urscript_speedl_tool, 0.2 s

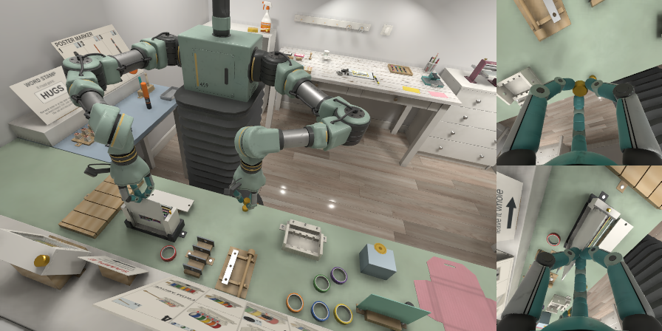R -283 555 436, -1 100 -2, 29 2 96, 0, tips 0 -7 146, 6 5 145, -4 5 146. L 36 598 472, 0 100 -1, -98 0 18, 20, tips 0 19 146, 15 -8 147, -15 -9 145. Base. Camera 742, 4 68 73, 100 -6 0

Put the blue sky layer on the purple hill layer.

speedl(in_tool([0.000, 0.002, 0.122, 0.00, 0.00, 0.00]), a=5) # right
rq_move(202) # right
set_thumb([0.000, 0.000, 0.000]) # right
set_index([0.000, 0.000, 0.000]) # right
set_middle([0.000, 0.000, 0.000]) # right
speedl(in_tool([0.000, 0.000, 0.000, 0.00, 0.00, 0.00]), a=5) # left
rq_move(246) # left
set_thumb([0.000, 0.000, 0.000]) # left
set_index([-0.002, -0.007, 0.001]) # left
set_middle([0.000, 0.000, 0.000]) # left
set_base([0.000, 0.000, 0.00])
